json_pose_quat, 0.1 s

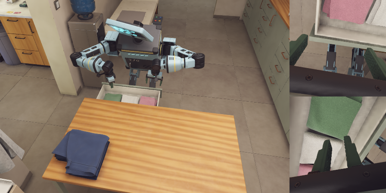R 396 -190 864, -9 0 -100, -82 -56 7, 24. L 339 159 892, -14 -9 -99, 1 -100 9, 105. Base. Camera 1677 324 2033, -71 -13 -69, -17 98 0
{"right": {"position": [0.396, -0.190, 0.864], "rotation": [0.022, 0.884, -0.466, -0.038], "gripper": 0.024}, "left": {"position": [0.339, 0.159, 0.892], "rotation": [0.047, 0.996, 0.000, -0.069], "gripper": 0.105}, "base": [0.000, 0.000, 0.000]}

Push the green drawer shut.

{"right": {"position": [0.393, -0.191, 0.866]}, "left": {"position": [0.335, 0.159, 0.893], "rotation": [0.047, 0.997, -0.001, -0.067]}, "base": [-0.030, 0.000, 0.002]}
